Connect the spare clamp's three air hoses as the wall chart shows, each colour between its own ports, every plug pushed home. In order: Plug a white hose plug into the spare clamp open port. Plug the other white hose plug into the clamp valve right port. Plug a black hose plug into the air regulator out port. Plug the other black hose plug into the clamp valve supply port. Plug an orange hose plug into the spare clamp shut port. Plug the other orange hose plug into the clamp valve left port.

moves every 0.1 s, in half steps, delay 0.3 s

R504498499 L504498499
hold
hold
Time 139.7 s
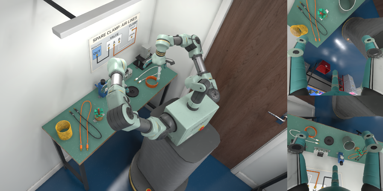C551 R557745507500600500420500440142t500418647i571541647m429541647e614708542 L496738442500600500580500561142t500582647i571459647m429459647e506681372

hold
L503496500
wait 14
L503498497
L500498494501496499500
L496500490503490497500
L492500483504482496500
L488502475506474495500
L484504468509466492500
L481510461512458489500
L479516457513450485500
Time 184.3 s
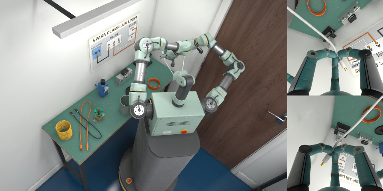C551 R613749582461577552420500440002t500484633i507502635m496502634e691728515 L575749553462576552420500441002t500516633i505499634m495497634e530694502

hold
hold
hold
hold
hold
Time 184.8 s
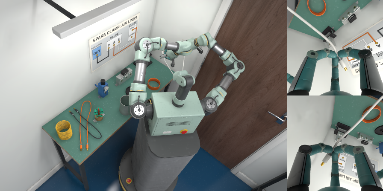C551 R613749582461577552420500440002t500484633i507502635m496502634e691728515 L575749553462576552420500441002t500516633i505499634m495497634e530694502

hold
hold
hold
hold
hold
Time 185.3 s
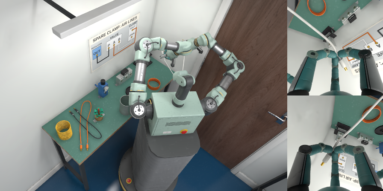C551 R613749582461577552420500440002t500484633i507502635m496502634e691728515 L575749553462576552420500441002t500516633i505499634m495497634e530694502

hold
hold
hold
hold
hold
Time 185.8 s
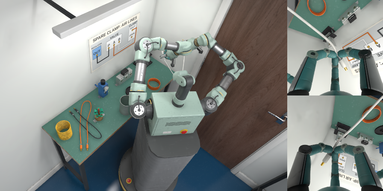C551 R613749582461577552420500440002t500484633i507502635m496502634e691728515 L575749553462576552420500441002t500516633i505499634m495497634e530694502

hold
hold
hold
hold
hold
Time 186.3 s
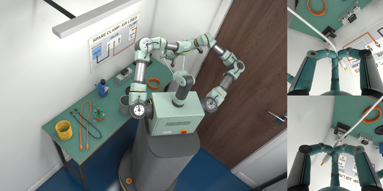C551 R613749582461577552420500440002t500484633i507502635m496502634e691728515 L575749553462576552420500441002t500516633i505499634m495497634e530694502

hold
hold
hold
hold
hold
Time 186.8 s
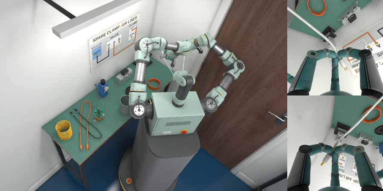C551 R613749582461577552420500440002t500484633i507502635m496502634e691728515 L575749553462576552420500441002t500516633i505499635m495497634e530694502

hold
hold
hold
hold
hold
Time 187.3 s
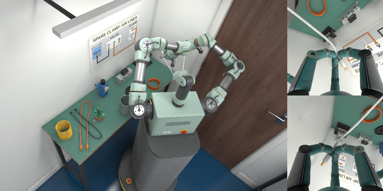C551 R613749582461577552420500440002t500484633i507502635m496502634e691728515 L575749553462576552420500441002t500516633i505499635m495497634e530694502

B503500508
B508502524
B514503542
B518504554
B520505560
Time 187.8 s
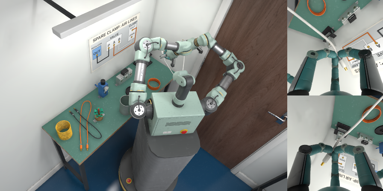C551 R613749582461577551420500440002t500484633i507502635m496502634e690728516 L575749553462576552420500441002t500516633i505499635m495497634e530694502

B519505557
B516504546
B510502529
hold
hold
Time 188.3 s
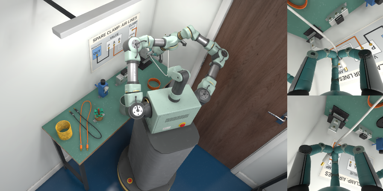C551 R578750595452577543433500426002t500484633i507502635m496502634e667728543 L546750558453577543433500426002t500516633i505499635m495497634e512694499

L503496495
hold
hold
hold
L497498498
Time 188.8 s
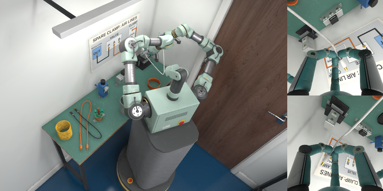C551 R571748595450576541437500423002t500484633i507502635m496502634e662728549 L540749557450576541436500423002t500516633i505499635m495497634e509694498

hold
hold
hold
hold
hold
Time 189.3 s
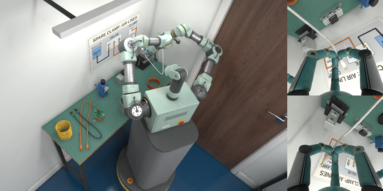C551 R569749596450577541437500423002t500484633i507502635m496502634e661728549 L539749558450577541436500423002t500516633i505499635m495497634e508694498

hold
hold
R501498496 L501498496
R501508498 L499510497
R501522503498500496500 L497528501498500499500
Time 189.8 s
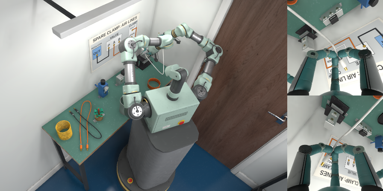C551 R570749596450577541437500423002t500484633i507502635m496502634e661728549 L539749558450577541436500423002t500516633i505499635m495497634e508694498

R498548511494500494500 L496558507496500495500
R496572517494498491500 L492584512494500494500
R496596521492498487500 L492610516494500491500
R497608522492498487500 L492626516494500491500e476604551
R499614523490498486500 L494632517494500491500e472624554
